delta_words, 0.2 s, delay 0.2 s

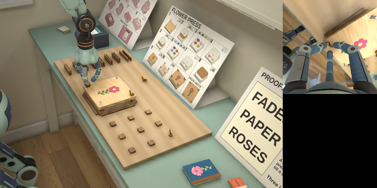R -190 738 1096, 0 100 0, 82 0 -57, 20, tips 0 -18 146, 16 9 147, -15 9 147. Base. Camera 1632, 2 59 81, 100 -3 0

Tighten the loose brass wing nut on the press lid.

R left 1 away 1 ccw 53 close 1i500500500m500500500 B500500500
